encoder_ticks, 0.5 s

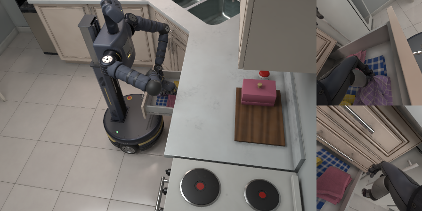R joints 85 23 -128 127 -158 83 -55, 405 -71 692, 7 -1 -100, 100 1 7, 44, tips 15 17 125, 24 76 126, 6 76 125, -10 40 66, -22 40 59. L joints 49 38 -122 104 -13 -29 69, 283 81 491, 0 0 -100, -46 89 0, 0, tips 14 -42 124, 24 -48 125, 6 -50 125, -10 -43 56, -22 -41 51. Torso joints 573. Base. Camera 765 -1379 2196, -22 60 -77, 97 21 -11
3014,2311,587,3493,245,2994,1419,44,15,17,125,24,76,126,6,76,125,-10,40,66,-22,40,59,2600,2485,663,3227,1901,1721,2838,0,14,-42,124,24,-48,125,6,-50,125,-10,-43,56,-22,-41,51,573,0,0,2048

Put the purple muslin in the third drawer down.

3014,2311,587,3493,245,2994,1419,44,15,17,125,24,77,126,6,76,125,-10,40,66,-21,40,59,2600,2463,658,3198,1905,1743,2828,0,22,-87,94,16,-25,112,3,-27,109,-10,-43,56,-22,-41,51,573,0,0,2048
